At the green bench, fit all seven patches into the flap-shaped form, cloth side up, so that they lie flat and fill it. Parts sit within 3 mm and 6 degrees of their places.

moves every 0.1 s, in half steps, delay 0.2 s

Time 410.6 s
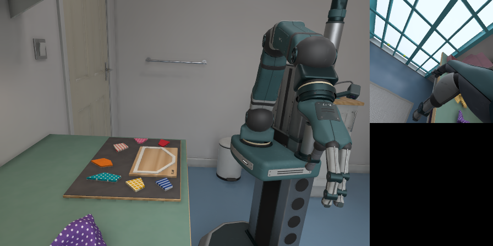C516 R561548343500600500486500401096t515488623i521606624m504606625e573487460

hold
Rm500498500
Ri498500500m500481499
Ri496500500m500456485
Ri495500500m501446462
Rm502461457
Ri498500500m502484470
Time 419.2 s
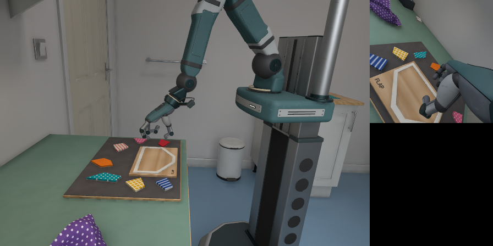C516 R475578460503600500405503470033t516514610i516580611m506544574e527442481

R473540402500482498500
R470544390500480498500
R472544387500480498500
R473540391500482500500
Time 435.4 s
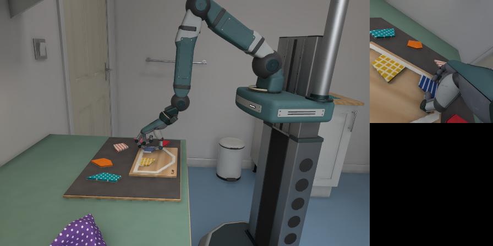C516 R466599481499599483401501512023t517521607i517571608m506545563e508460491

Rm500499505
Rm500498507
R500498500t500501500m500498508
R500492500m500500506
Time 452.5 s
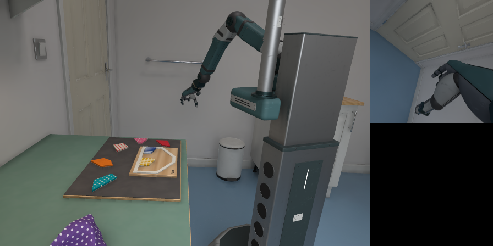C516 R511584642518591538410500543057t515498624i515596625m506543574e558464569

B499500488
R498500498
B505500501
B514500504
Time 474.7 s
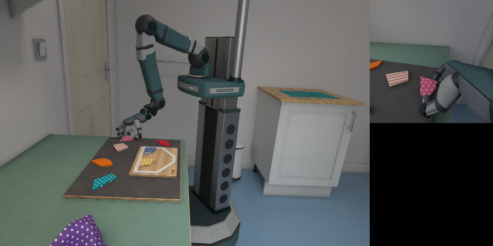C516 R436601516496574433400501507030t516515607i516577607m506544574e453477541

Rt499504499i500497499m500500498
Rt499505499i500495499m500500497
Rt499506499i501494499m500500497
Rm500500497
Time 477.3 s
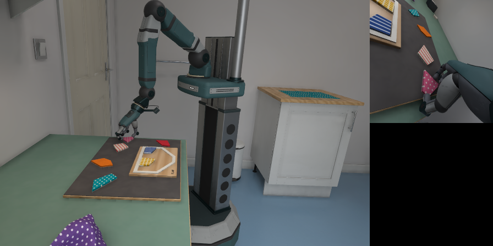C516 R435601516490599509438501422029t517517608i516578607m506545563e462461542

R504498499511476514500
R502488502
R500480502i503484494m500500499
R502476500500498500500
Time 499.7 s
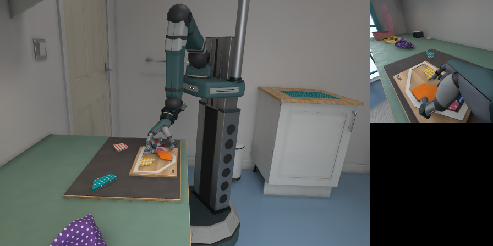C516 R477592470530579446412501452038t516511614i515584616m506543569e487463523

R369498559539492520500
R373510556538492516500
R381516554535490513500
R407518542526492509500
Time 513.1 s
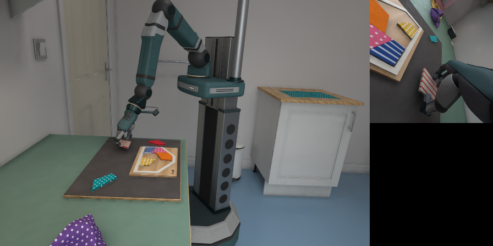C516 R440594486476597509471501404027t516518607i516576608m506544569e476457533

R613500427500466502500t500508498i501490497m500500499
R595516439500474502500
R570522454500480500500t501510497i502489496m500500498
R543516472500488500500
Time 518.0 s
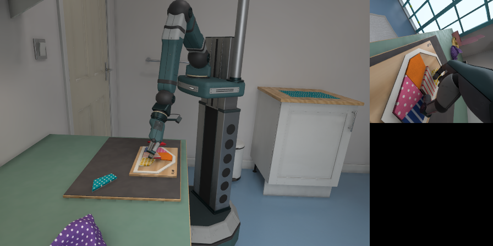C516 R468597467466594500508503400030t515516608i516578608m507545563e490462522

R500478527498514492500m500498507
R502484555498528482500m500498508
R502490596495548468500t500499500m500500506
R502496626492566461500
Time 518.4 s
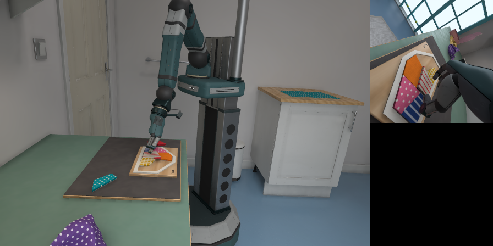C516 R468592472472596502498502400031t516516608i516579608m507543570e490457526

R503508638489574457500m500501502
R503518628490572461500
R500524598492558471500
R498520566496538480500
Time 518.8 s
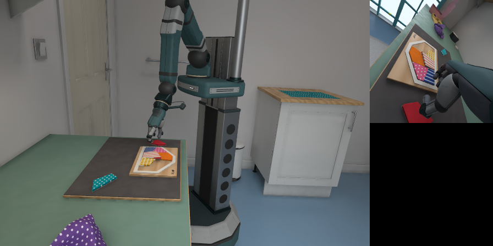C516 R471594498502600501451502413032t516515608i516579608m507544573e484453532

R497512533498518492500
R497504513500506498500
R498502502
hold
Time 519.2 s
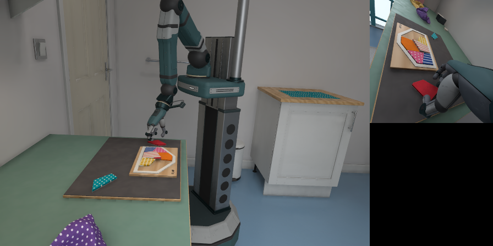C516 R471596507511599498437505423032t516515608i516579608m507544574e480455533

hold
hold
R504490479503486505500t501512498i501488499
R510482451504472511500
R520478414506452519500t501509499i501488500
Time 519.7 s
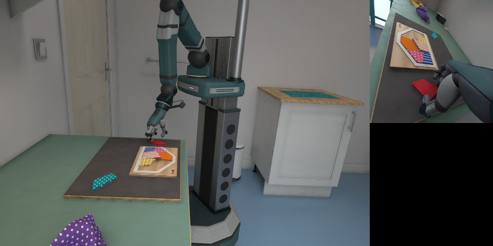C516 R471596507510599498437505422031t516515608i516579608m507544574e481454533

R527480388507440525500t501506500i501495500
R531488377508436529500t500496500i500499499
R531496387508442527500t500501498i501494497m500500498
R526504413505456522500t500501500i500499500m499500501
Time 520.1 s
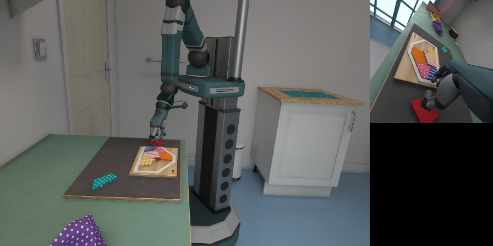C516 R474592488495600504468502405012t517528607i518565608m507544574e490453529

R518508443501472514500
R511506473499486506500t500501500i500500501m500500501
R504502491t501506498i501494498m500500498
Rt501501500i500501500m500499500
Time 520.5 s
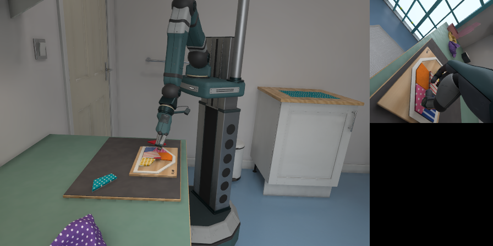C516 R478593472480598504496503400011t517528606i518564607m506544574e494456525

R502500500m500500501
hold
hold
R500508502
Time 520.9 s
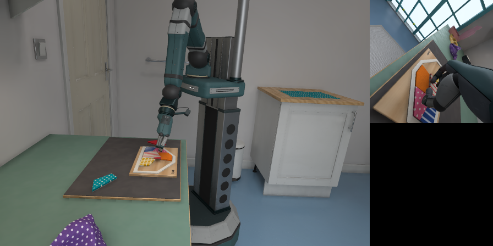C516 R478593472480598504497503400009t518530606i518564607m506543574e494456525

R500514502
R500518500
R500518500
R500514500
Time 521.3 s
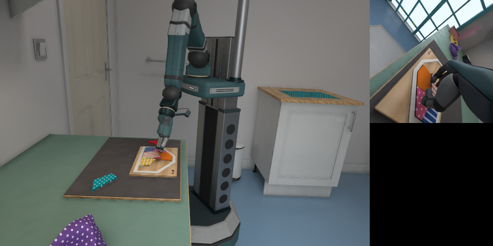C516 R478595472480598503497503400010t518529606i518565607m506544574e494458523

R500508500
R498504498
R495502497
R493500497500502500500
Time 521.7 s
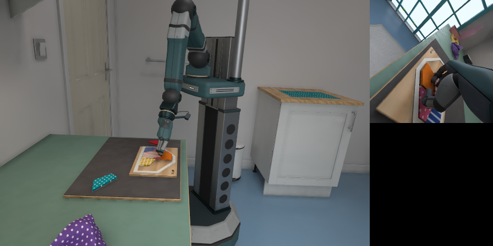C516 R478598472480598503497503400010t518529606i518565607m506544574e494460522

R494498499
R496498499
hold
hold
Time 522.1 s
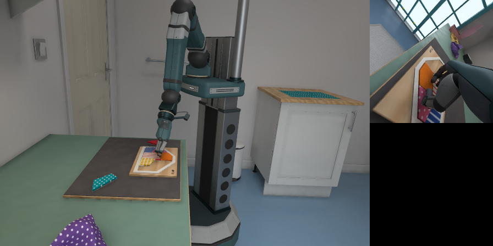C516 R477598471480598504496503400010t518529606i518565607m506544574e493460522

hold
R500498502
R502496502
R502490502
R500484500
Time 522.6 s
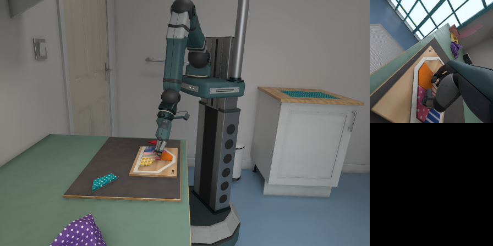C516 R477597471480598504496503400010t518529606i518565607m506544574e493460523

R500478500
R499478504500502500500t499494500i499506500
R495482524499510494500t497486502i498514501
R488486550497524488500
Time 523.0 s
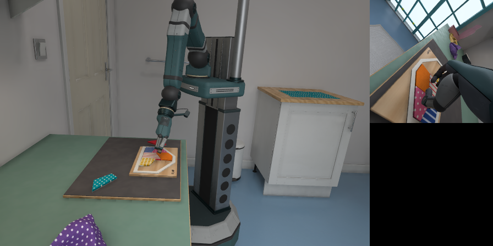C516 R477593471480598504495503400012t518528606i518566607m506544574e494457525

R482492586495542478500t499492501
R475500614494556473500
R473512622492562471500
R471520615492562473500
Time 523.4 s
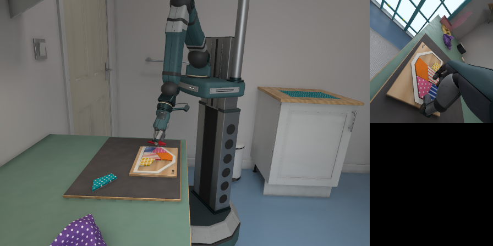C516 R475592487495600504469502405031t516515608i516578608m506544574e490452530

R478524589496548480500
R484520559497532488500
R490512531499516494500
R494504511
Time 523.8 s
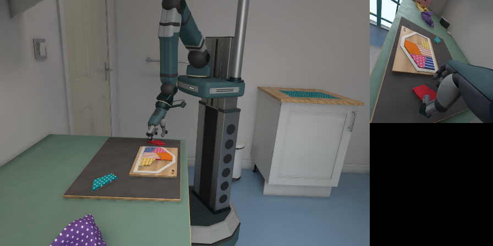C516 R471596506510599498438505421031t516515608i516579608m506544574e481454533

hold
hold
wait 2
R500510500
R500520500
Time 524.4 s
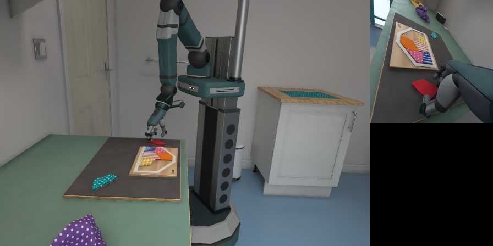C516 R471596507511599498437505423031t516515608i516579608m506544574e480455533

R500522500
R498518500
R500516502
R500512500
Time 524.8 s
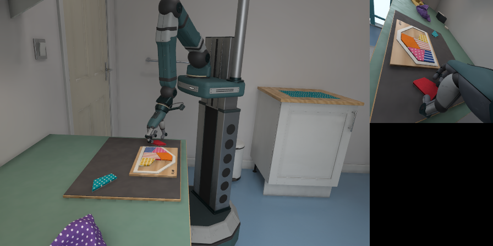C516 R471600507511599498437505423031t516515608i516579608m506544574e479459530

hold
Rt500504499i500495500
R500502502497500503500
R500502502493500506500
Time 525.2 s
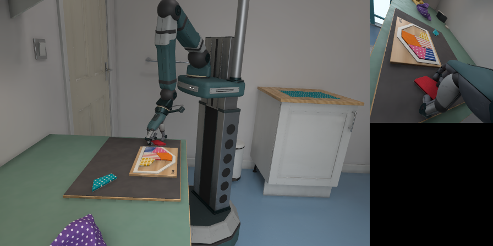C516 R471602507511599498437505423031t516515608i516578608m506544574e478460529

Rt501505499i501495500
Ri501495499
Rt500501499i500497499
R498500500t500506498i501493497m500500497
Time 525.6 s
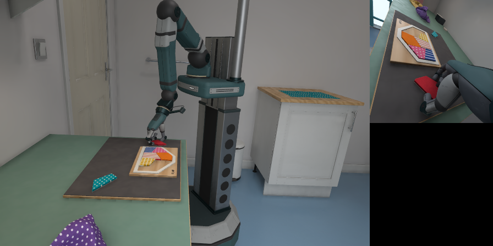C516 R470602507509599495437501423024t516520607i517573608m506544574e478462529

Rt501512497i502488495
Rt501514496i502486494m500500497
Rt501515496m500500497
Rt501516495i503485494m500500497
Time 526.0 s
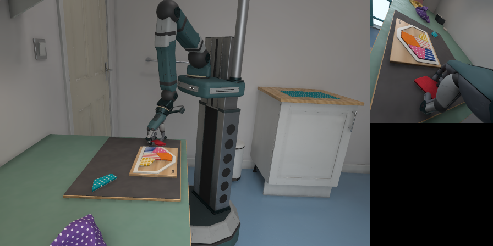C516 R470602507509599495437501423024t517520607i517572608m506544572e477461529

R500500500500498502500m500500497
R500500500506488507500m500500497
R500500498509476512500
R497500497512470518500m500500497
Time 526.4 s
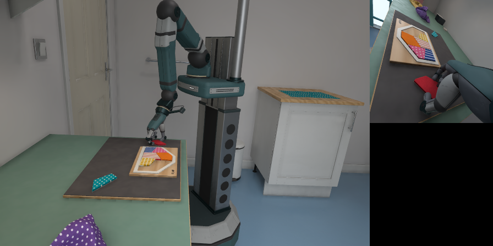C516 R470602507508600495438501422023t517520607i517572608m506544568e478461529

R497500497510468518500
R498500498510468520500m500500497
R500500498509468521500
R500500498509468521500
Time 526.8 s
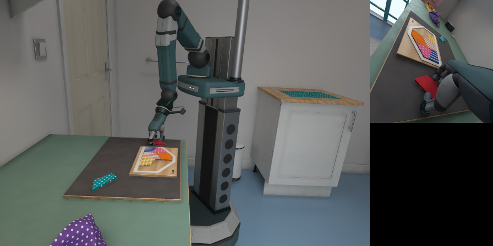C516 R469602507495600504456501410023t517520607i518572608m506544565e479461528

R498498498506472519500
R498492500504482511500
R500486500
R500480500
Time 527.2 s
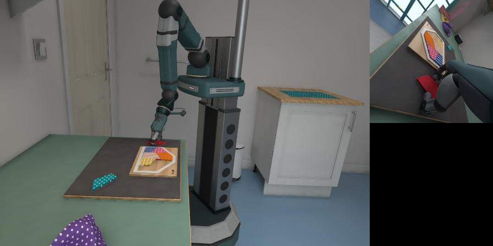C516 R468601507480598506475501403023t517520607i518572608m506544563e480460528

R502476498498500500500
R503472477498496500500
R510472451500490500500
R517470417500482502500
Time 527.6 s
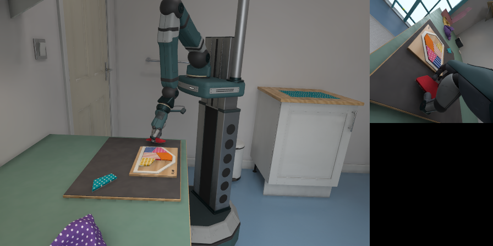C516 R469597506479598506477501403023t517520607i518572608m506544563e482456531

R524468391500478502500
R527476376500478502500
R528486371500480502500
R530500373500480502500
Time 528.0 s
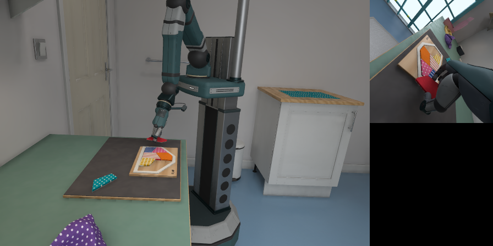C516 R471592491477597504488501401023t517520607i518572608m506544563e489452531

R529510377498482502500
R526518400498486502500
R519520428498492500500
R512516459498496500500
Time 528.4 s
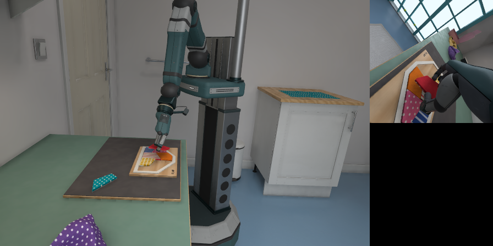C516 R477591462475597501503502400023t517520607i518572608m506544563e496459522

R508508480
R505502493
hold
hold
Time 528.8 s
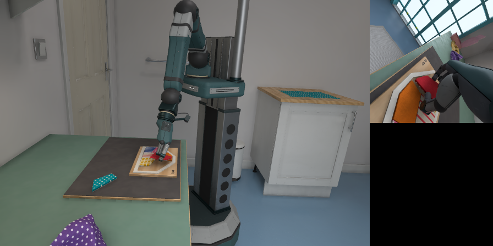C516 R479594454475597500506502400023t517520607i518572608m506544563e497463520

hold
R500504502500500500500
R500508500
R500508500
R500508500
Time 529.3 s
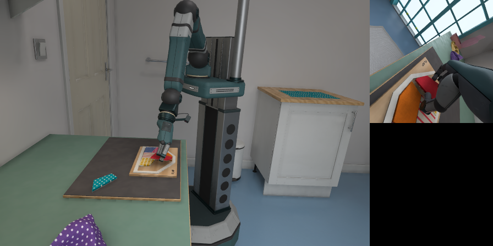C516 R479595454475597500506501400023t517520607i518572608m506544563e496463519

R500508500
R500510500
R500512500
R500510500
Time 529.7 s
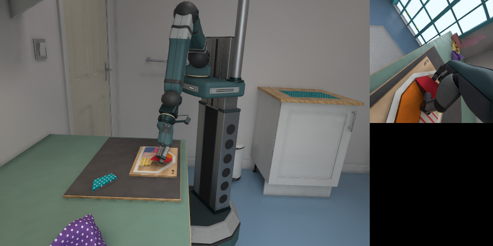C516 R479596454475597500506501400023t517520607i518572608m506544563e496465518

hold
hold
R500496500
R500490502
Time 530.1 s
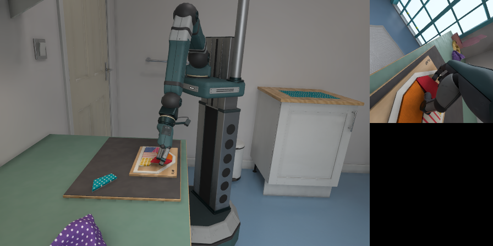C516 R479598454475597500506501400023t517520607i518572608m506544563e496465518

R500490502
R500492500500498502500
R500496500500496502500
R500496500
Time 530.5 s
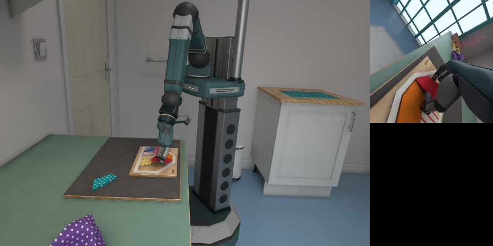C516 R479596454475597500506501400023t517520607i518572608m506544563e496464519

R500498500498498502500
hold
R500500500500500500500
hold
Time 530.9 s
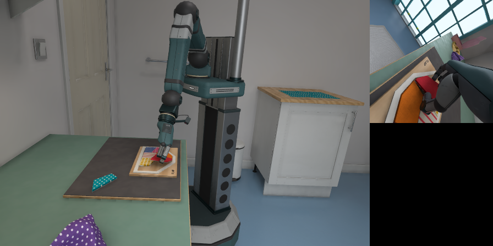C516 R479596454473596499509501400023t517520607i518572608m506544563e497464519

hold
R500504502
R500506500
R500508500
R500506500
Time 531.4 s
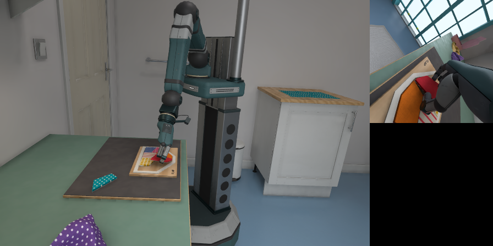C516 R479596454474596499508501400023t517520607i518572608m506544563e496464519

R500506500
R500506500
hold
hold
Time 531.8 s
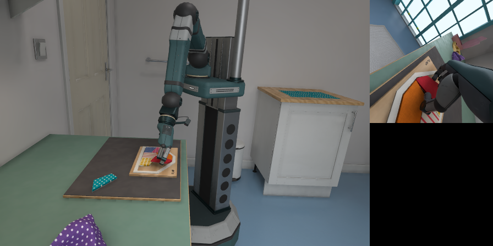C516 R479598454474596499508501400023t517520607i518572608m506544563e496465518

hold
Rt501508498i500492498m500501500
Rt500499500i500499500m500501500
Rt500498500i500502500m500499500
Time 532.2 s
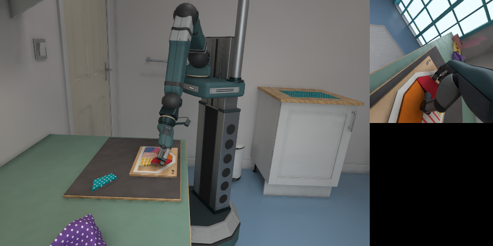C516 R479598454474596499508501400023t517520607i517572608m506544563e496466518

Rt499496500i500504500m500499500
hold
hold
Rt500499500
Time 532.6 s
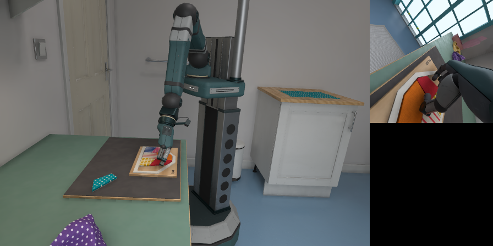C516 R479598454474596499508501400028t516517607i517575608m506544563e496466518

hold
R500496500
R500490500
R500482500t501501500m500500503
R500478502t500501500m500500506
R491476496499508494500t499494508i498510512m500500506
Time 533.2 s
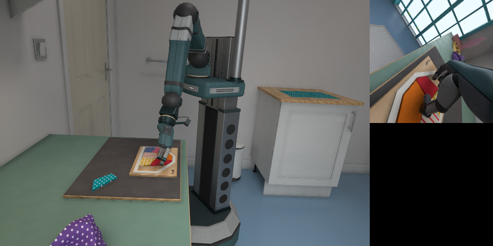C516 R479597454474596499508501400029t516516607i517576608m506544563e497464519

R476476483495522487500t500490515i499510516m500500506
R452478465487540478500t502489515i499507512m500500505
R429478448481556467500t501493508i500504505m500500504
R415482438475568458500t499497503
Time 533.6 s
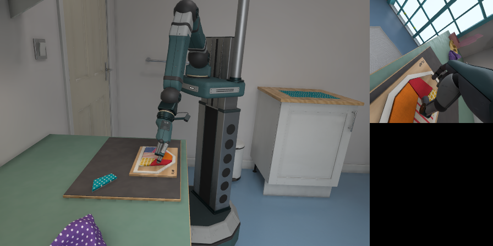C516 R476592451480598499498498400041t516509619i515587622m506543571e494462520

R409486438472570457500
R407496440470568455500
R407502440470566455500
R412510441468564456500
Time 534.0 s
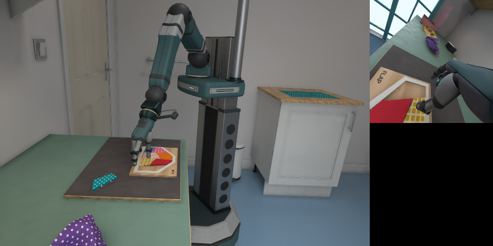C516 R460588438506599485450490414047t516504624i515589625m506543574e486469519

R417518446468558458500
R429522456472548465500
R448520468479534476500
R468514484487520486500
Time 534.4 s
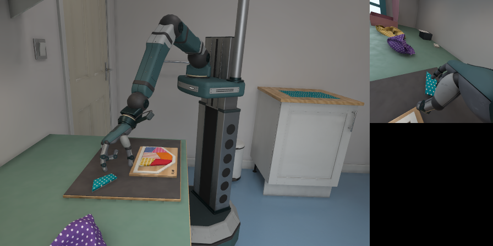C516 R444591425523588459416496446048t515504624i515589625m506543574e479482517

hold
hold
hold
hold
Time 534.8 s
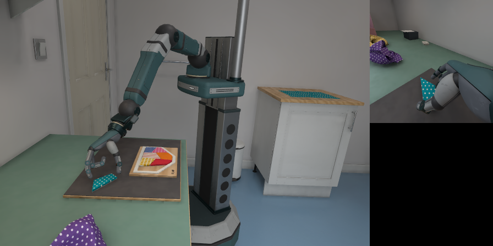C516 R439593421525582449410501457048t515504624i515589625m506543574e477486516

R500510500
R500516498
R500520498
R500518500
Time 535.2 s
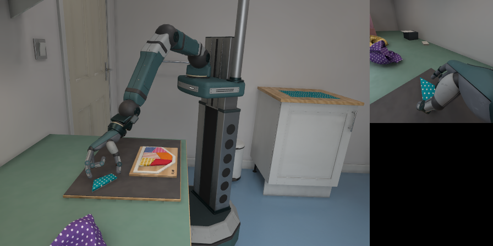C516 R439594421525582449410500457048t515504624i515589625m506543574e477488516

R500514502
R500510500502498502500
R499504496512488508500
R499500496526476515500
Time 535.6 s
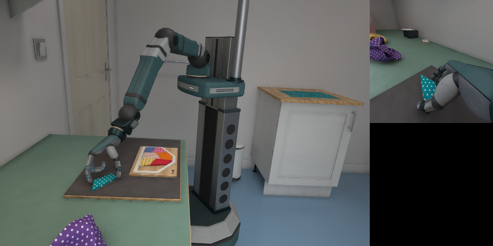C516 R439597421525583449410500456048t515504624i515589625m506543574e477490515

R501498494528470518500t499500500
R501498496527470519500t498500500
R501498496524470517500
R501498496522468518500t497500500
